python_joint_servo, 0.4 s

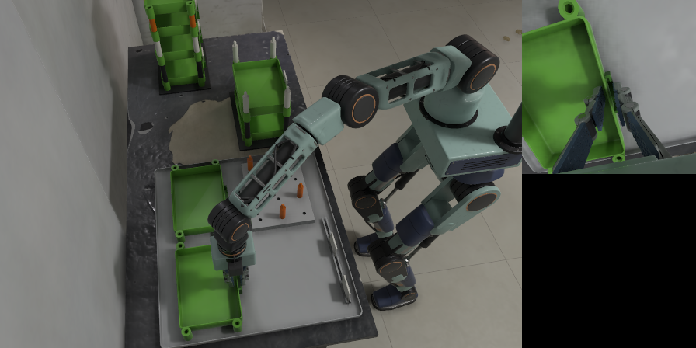R joints -19 76 18 42 -20 64 -57, 644 293 33, 0 -1 -100, -100 0 0, 17. Torso joints 371. Base. Camera 653 800 1128, -9 -60 -80, -99 16 -1
arm.servo_j([-0.336, 1.328, 0.319, 0.742, -0.357, 1.119, -0.992])
arm.gripper.move(0.017)
torso.move(0.371)
base.move(0.000, 0.000, 0.000)

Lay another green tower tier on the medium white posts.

arm.gripper.move(0.000)
